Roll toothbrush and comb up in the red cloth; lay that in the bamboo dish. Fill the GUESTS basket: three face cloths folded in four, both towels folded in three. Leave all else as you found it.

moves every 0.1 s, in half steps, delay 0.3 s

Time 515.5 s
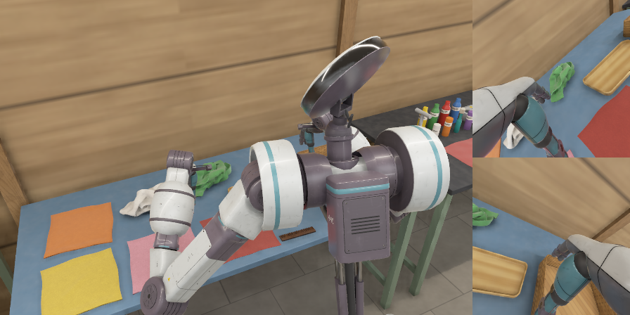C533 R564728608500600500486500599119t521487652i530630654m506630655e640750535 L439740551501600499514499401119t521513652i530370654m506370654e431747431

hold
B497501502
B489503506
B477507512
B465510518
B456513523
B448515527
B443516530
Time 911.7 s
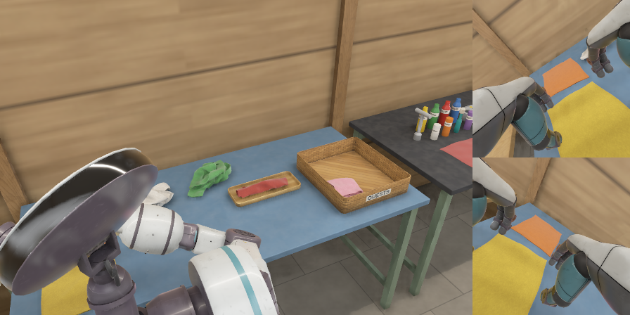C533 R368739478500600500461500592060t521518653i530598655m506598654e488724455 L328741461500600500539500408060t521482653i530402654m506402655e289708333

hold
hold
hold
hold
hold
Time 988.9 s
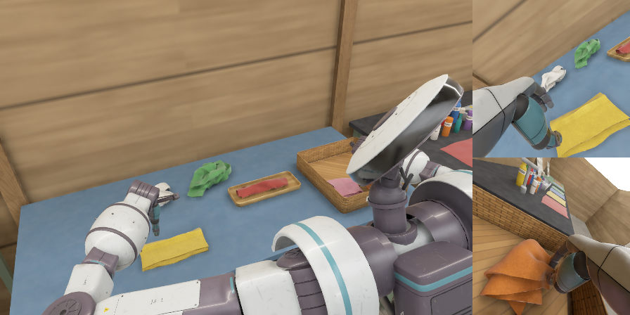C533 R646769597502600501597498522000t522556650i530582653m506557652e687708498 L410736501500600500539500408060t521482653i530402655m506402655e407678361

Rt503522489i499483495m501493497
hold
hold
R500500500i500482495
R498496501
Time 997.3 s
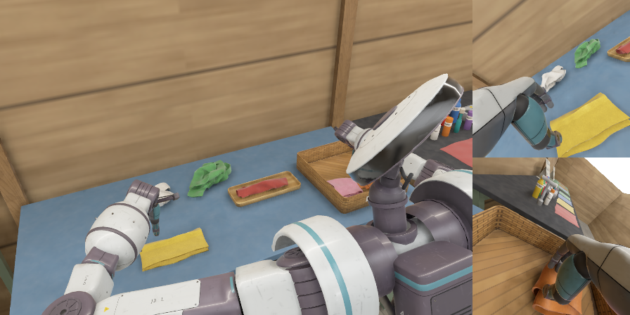C533 R634765623502600500597499524040t521528653i530588655m506589654e660705514 L410736501500600500539500408060t521482653i530402655m506402655e407678361

hold
Rm500499501
R500502500
R500504500
hold
R500504500
hold
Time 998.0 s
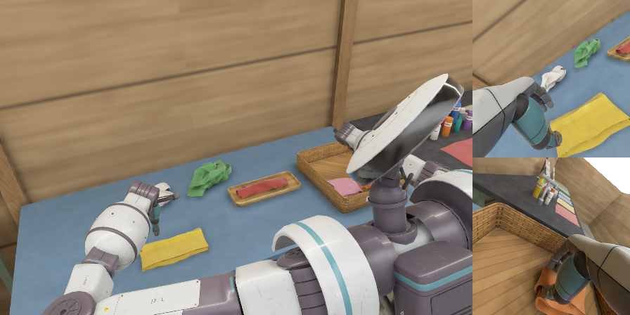C533 R634767623502600501597498524039t521528653i530588655m506588655e659706513 L410736501500600500539500408060t521482653i530402655m506402655e407678361

R499504498
R500504500m500501500
R500504500t500499501
hold
Rm500501500
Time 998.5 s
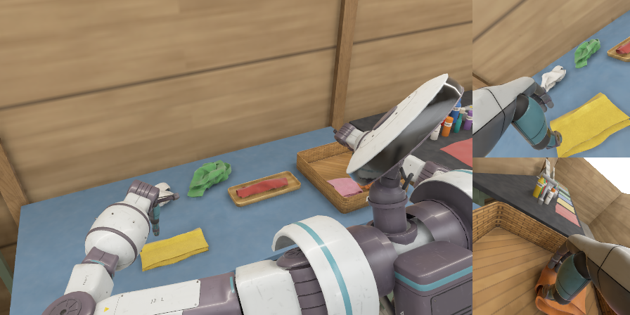C533 R634767623502600501597498524039t521528653i530588655m506588655e659706513 L410736501500600500539500408060t521482653i530402655m506402655e407678361

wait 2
R501504497m499501500
R502504495500498500500
R505504491500496500500
R510504487500496500500
R511504484500496500500t500499500
R512506484498496501500
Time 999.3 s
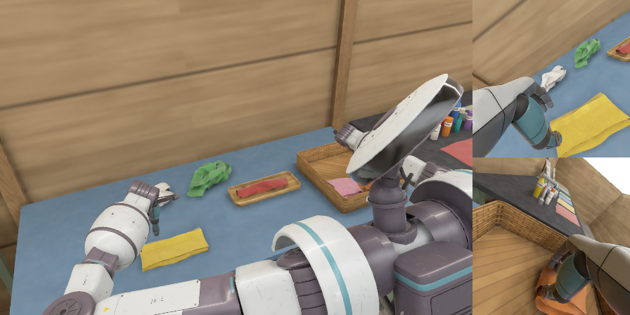C533 R634768622502600501597498526040t521528654i530588655m505588654e660706513 L410736501500600500539500408060t521482653i530402655m506402655e407678361

R511504484498496501500m500501501
R511504484500496500500
R510506487500496500500
R507506490
R504504494t500499499m500502501
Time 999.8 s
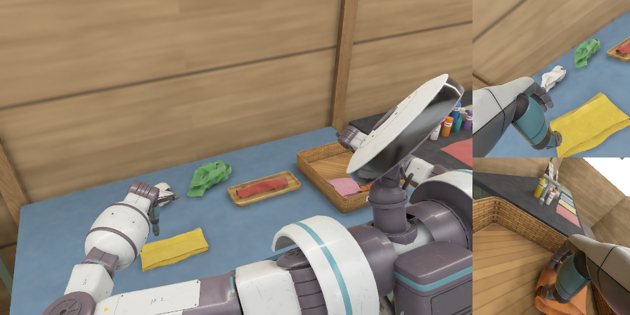C533 R636768618502600501596497529040t521528653i530588655m505588654e666707510 L410736501500600500539500408060t521482653i530402655m506402655e407678361

hold
Rm500503501
hold
Rm500503501
R500496500t500500501
R503488501
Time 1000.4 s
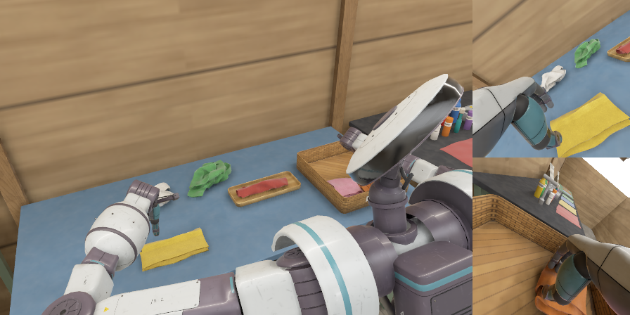C533 R637768617503600501595497531040t522527652i530588655m506588654e669708508 L410736501500600500539500408060t521482653i530402655m506402655e407678361

R504478500
R503468501m500502501
R499460498498494501500m500500501
R498458495499488503500m500499500
R495464493499484503500m500498499
R497472493499482503500
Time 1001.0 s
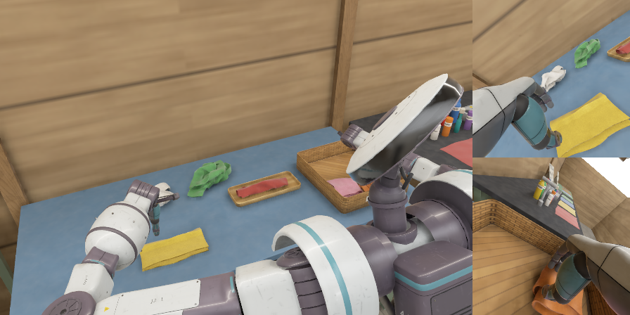C533 R638764617502600501595497531042t521527653i530588655m506590655e670706509 L410736501500600500539500408060t521482653i530402655m506402655e407678361

R498480495499484503500t500501500
R498488496497488503500
R497492499499492503500
hold
hold
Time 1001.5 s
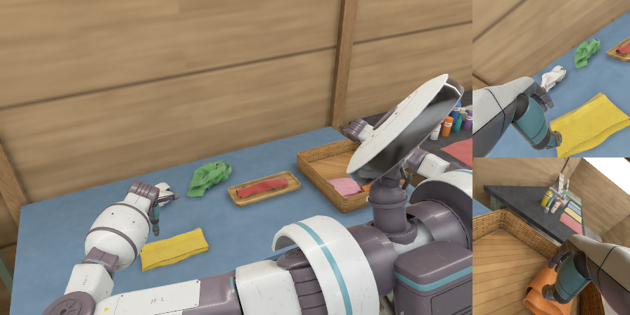C533 R637755615501600500590499544041t521527653i530588655m506589655e677703507 L410736501500600500539500408060t521482653i530402655m506402655e407678361

hold
R501500497498492501500t500504500i500496500m500496500
R504500494497484499500t500505500i500495500m500495500
R508498492499478498500t500505500i500495500m500495500e533486486
R507500490498472501500t500504499m500499499
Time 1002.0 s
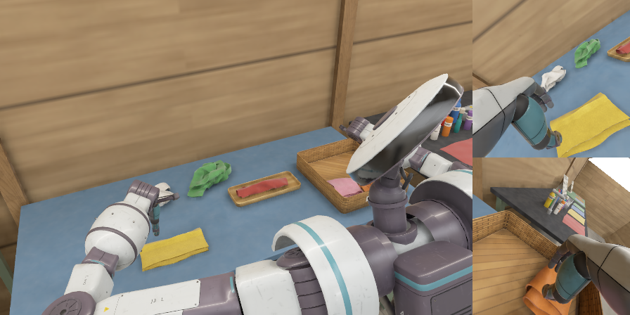C533 R636754615500600500588501548040t522528653i530588655m506588655e678703506 L410736501500600500539500408060t521482653i530402655m506402655e407678361

R506500489499470503500t500510498i500494499m500497499
R508500488498468501500t500501500i500499500m500499500
R509498490498468501500t500504499i500496499m500498500
R509500490498468501500t500495501i500502501m500500501
R510502487498468501500
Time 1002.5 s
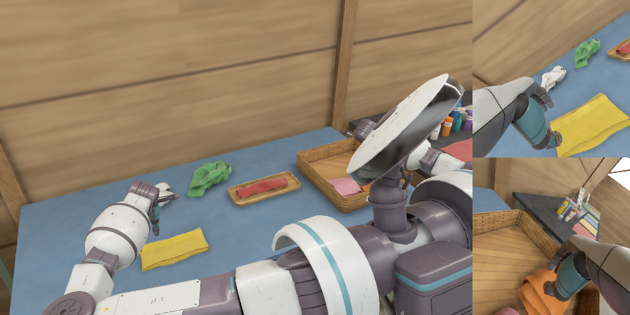C533 R638754612501600498574501568024t522538652i530580654m506583654e686700502 L410736501500600500539500408060t521482653i530402655m506402655e408677361

R509500485499468503500
R507498486499468503500i500501500
R508500488499468503500
R508500488499468503500e536474478
R509502485498468501500
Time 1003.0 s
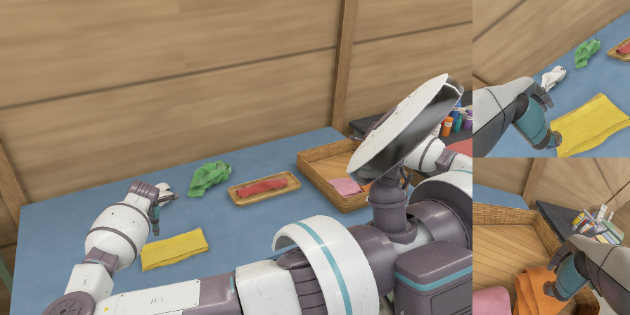C533 R640753609502600497549502587028t522534653i530582655m506582655e697696496 L410736501500600500539500408060t521482653i530402655m506402655e407677361

R511502484499468503500
R511508484497468503500
R509508485497468503500
R509510485499468503500
R509510485499468503500
